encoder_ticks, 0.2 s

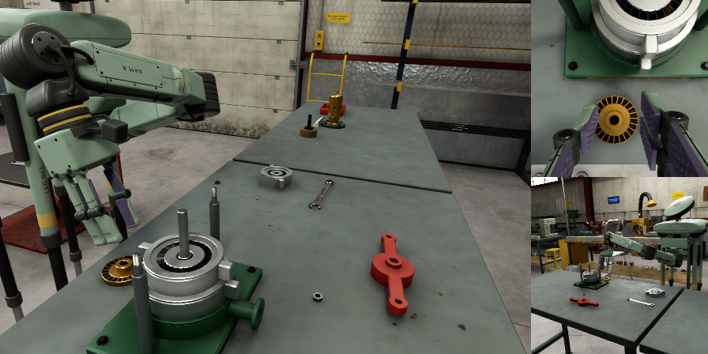R joints 6 109 75 92 93 107 -96, 600 -421 96, 39 -1 -92, -3 -100 0, 40. Torso joints 583. Base. Camera 925 -781 359, -25 89 -38, 96 29 4
2122,3291,2904,3100,3104,3261,955,40,583,0,0,2048

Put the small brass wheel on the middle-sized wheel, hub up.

2110,3281,2901,3085,3043,3253,963,40,583,0,0,2048
